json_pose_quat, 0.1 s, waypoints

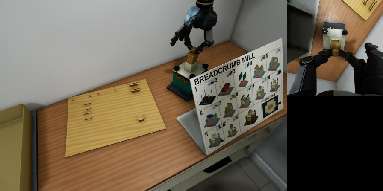R 705 -152 239, 4 2 -100, 95 29 5, 18, tips 0 -21 176, 30 98 175, 0 20 178, -30 95 176. Base. Camera 220 311 653, 62 -25 -74, -45 -89 -8
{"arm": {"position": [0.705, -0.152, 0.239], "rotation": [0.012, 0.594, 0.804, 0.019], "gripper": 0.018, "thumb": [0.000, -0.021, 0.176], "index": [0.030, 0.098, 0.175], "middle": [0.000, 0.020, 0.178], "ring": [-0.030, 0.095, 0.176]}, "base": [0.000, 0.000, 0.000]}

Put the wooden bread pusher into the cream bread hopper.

{"arm": {"position": [0.705, -0.152, 0.236], "gripper": 0.004, "thumb": [0.000, -0.007, 0.170], "middle": [0.000, -0.002, 0.169]}}
